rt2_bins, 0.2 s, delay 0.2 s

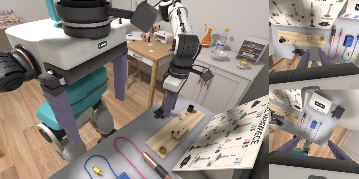R 388 -208 356, 0 0 -100, 0 -100 0, 128. L 469 71 173, 0 0 -100, -1 -100 0, 40. Base. Camera 556 -362 588, -39 69 -61, 85 52 4

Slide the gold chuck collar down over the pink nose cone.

0 128 128 128 128 128 128 0 136 109 98 128 128 135 176 128 128 128
